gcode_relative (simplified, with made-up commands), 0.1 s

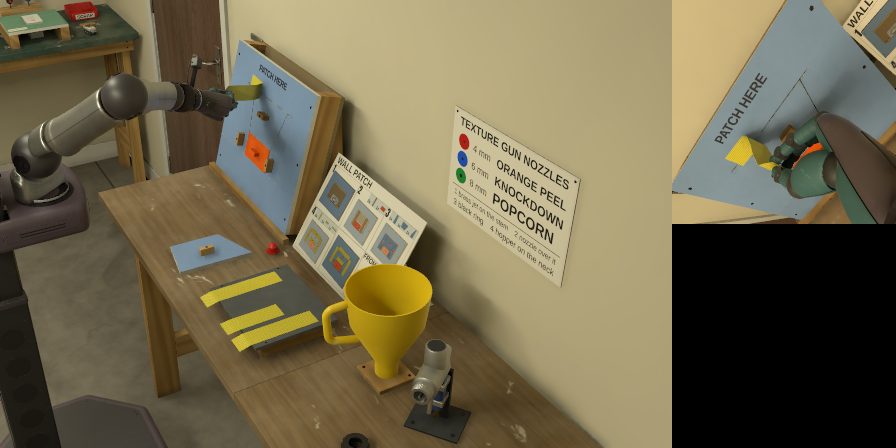R 612 142 379, 52 83 -22, 73 -56 -40, 0, tips 15 40 124, 24 50 125, 6 52 124, -10 43 56, -22 42 51. Base. Camera -215 -1934 1334, 42 74 -53, 87 -49 1

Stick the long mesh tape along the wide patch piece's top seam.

G91 G1 X-2.1 Y2.4 Z0.9
